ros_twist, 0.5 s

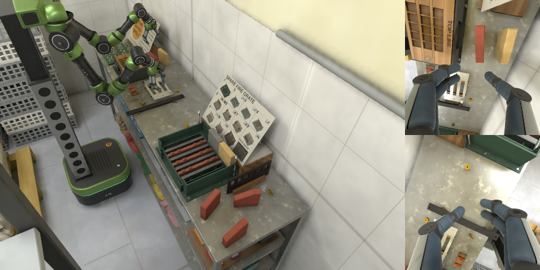R 483 -426 244, 15 -26 -95, -87 -49 0, 27, tips 0 -23 145, 12 22 146, -12 22 146. L 650 123 236, -8 -1 -100, 99 9 -8, 44, tips 0 31 146, 12 -30 147, -12 -30 147. Base. Camera 5 -1755 1247, 35 61 -71, 87 -49 1

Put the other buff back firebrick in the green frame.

right_twist: {linear: {x: 0.000, y: 0.000, z: 0.000}, angular: {x: 0.00, y: 0.00, z: 0.00}}
right_gripper: {position: 0.027}
right_thumb: {thumb_x: 0.000, thumb_y: 0.000, thumb_z: 0.000}
right_index: {index_x: 0.000, index_y: 0.000, index_z: 0.000}
right_middle: {middle_x: 0.000, middle_y: 0.000, middle_z: 0.000}
left_twist: {linear: {x: 0.146, y: 0.070, z: -0.070}, angular: {x: 0.33, y: 0.00, z: 0.11}}
left_gripper: {position: 0.044}
left_thumb: {thumb_x: 0.000, thumb_y: 0.000, thumb_z: 0.000}
left_index: {index_x: 0.000, index_y: 0.000, index_z: 0.000}
left_middle: {middle_x: 0.000, middle_y: 0.000, middle_z: 0.000}
cmd_vel: {linear: {x: 0.000, y: 0.000}, angular: {z: 0.000}}
